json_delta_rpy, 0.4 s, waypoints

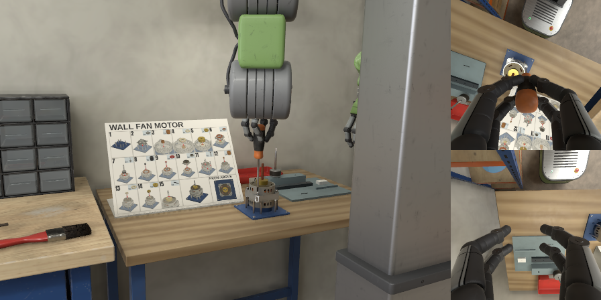R 458 -404 205, 0 0 -100, 0 100 0, 48, tips 19 -32 146, 18 32 147, -18 32 147, -18 -32 147. L 493 -38 241, 0 0 -100, -34 94 0, 7, tips 19 12 146, 18 -11 146, -18 -10 146, -18 12 146. Base. Camera -519 538 423, 89 -41 -19, -42 -91 1

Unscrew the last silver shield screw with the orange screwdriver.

{"right": {"position": {"x": -0.2, "y": 0.0, "z": 0.1}, "index": {"index_x": 0.0, "index_y": 0.1, "index_z": 0.7}, "middle": {"middle_x": 0.0, "middle_y": -0.7, "middle_z": -0.1}, "ring": {"ring_x": 0.0, "ring_y": -0.1, "ring_z": -0.1}}, "left": {"position": {"x": 1.1, "y": 1.8, "z": 17.2}, "rotation": {"roll": 0.0, "pitch": 0.2, "yaw": -42.1}, "grip": 0.00, "thumb": {"thumb_x": -0.4, "thumb_y": -9.7, "thumb_z": -3.9}, "index": {"index_x": 3.0, "index_y": 18.0, "index_z": -8.1}, "middle": {"middle_x": 3.0, "middle_y": 17.0, "middle_z": -8.0}, "ring": {"ring_x": 2.0, "ring_y": -21.0, "ring_z": -10.0}}}
